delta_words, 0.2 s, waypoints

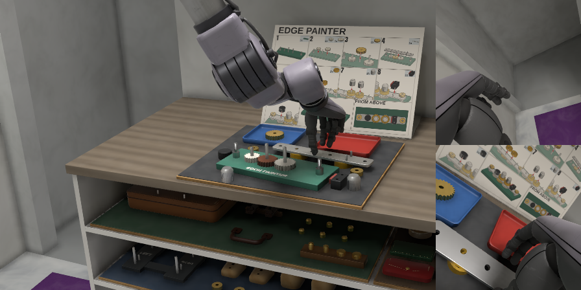R 209 549 1383, 0 100 0, 58 0 82, 42, tips 15 18 124, 23 76 125, 5 75 125, -12 42 57, -27 39 52. L -717 369 1670, 0 100 0, -11 0 -99, 96, tips 15 12 123, 26 -105 124, 5 -106 125, -16 -106 122, -40 -102 103. Base. Camera 599, -2 36 93, 100 7 0

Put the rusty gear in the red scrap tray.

R left 17 up 28 near 5 tipaway 0 open 13t500493500i501507500m500507500r500498506l500499505 L right 0 B500500500
